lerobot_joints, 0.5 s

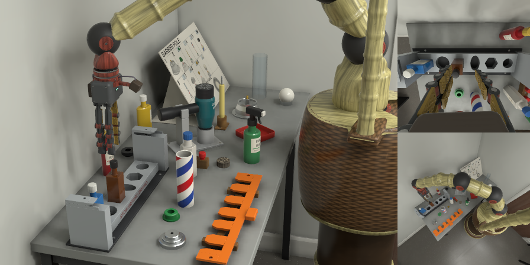R joints -44 35 28 55 1 60 31, 566 514 191, 1 2 -100, 22 -98 -1, 51. Torso joints 255. Camera -295 1675 874, 42 -81 -42, -89 -45 -2
{"j1.pos": -43.5, "j2.pos": 35.3, "j3.pos": 27.6, "j4.pos": 55.5, "j5.pos": 0.6, "j6.pos": 60.4, "j7.pos": 30.6, "grip.pos": 38, "t1.pos": 254.6}

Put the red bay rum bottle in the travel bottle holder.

{"j1.pos": -34.8, "j2.pos": 33.9, "j3.pos": 28.2, "j4.pos": 56.7, "j5.pos": 0.0, "j6.pos": 58.1, "j7.pos": 4.3, "grip.pos": 39, "t1.pos": 254.6}
